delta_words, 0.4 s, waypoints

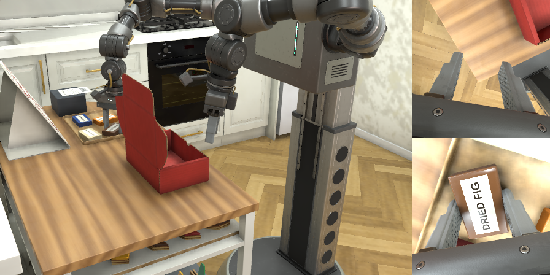R -316 638 1505, -4 99 -11, -93 0 36, 49. L 20 455 1050, -14 99 4, 17 -1 99, 45. Base. Camera 657, 1 41 91, 100 -1 0

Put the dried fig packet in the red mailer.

R right 2 up 21 near 2 cw 1 close 10 L right 0 B500500500
